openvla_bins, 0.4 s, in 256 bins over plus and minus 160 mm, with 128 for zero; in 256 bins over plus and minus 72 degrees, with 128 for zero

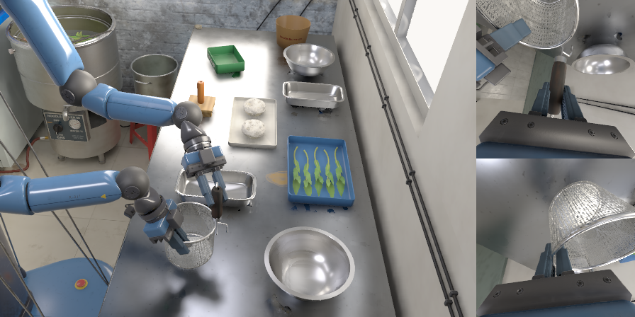R -134 218 1140, 45 73 52, 23 -65 72, 10. L -51 97 1107, 34 91 -23, 90 -25 36, 25. Base. Camera 1796, 4 -77 -64

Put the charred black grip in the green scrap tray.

128 128 128 128 128 128 0 129 107 111 128 128 128 1 128 128 128
